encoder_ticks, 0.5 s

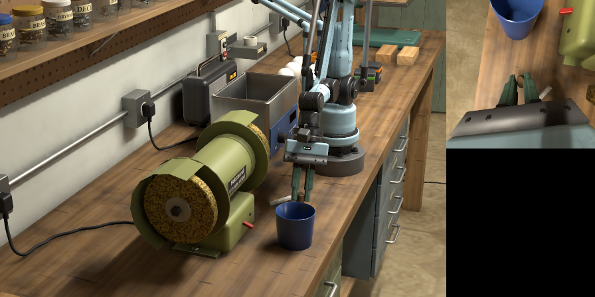R joints -42 -3 152 4 65 156, 208 207 45, 27 32 -91, 89 -44 11, 18. Camera 895 1467 747, -34 -86 -38, -93 38 -2
1565,2012,3778,2088,2790,3826,18

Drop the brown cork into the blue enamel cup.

1408,1796,3494,1952,2628,3933,14
